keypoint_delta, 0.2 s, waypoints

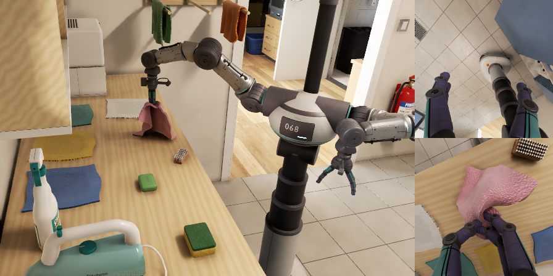R -176 574 1344, 0 100 -2, 5 -2 -100, 0, tips 0 -8 95, 8 4 98, -8 -8 93. L 408 610 897, 0 100 0, -89 0 45, 83, tips 0 50 96, 8 -49 97, -8 -49 97. Camera 740, 3 47 88, 100 -6 0

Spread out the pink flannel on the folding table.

R497496500501500499500500499t500499500i500495498m500506503
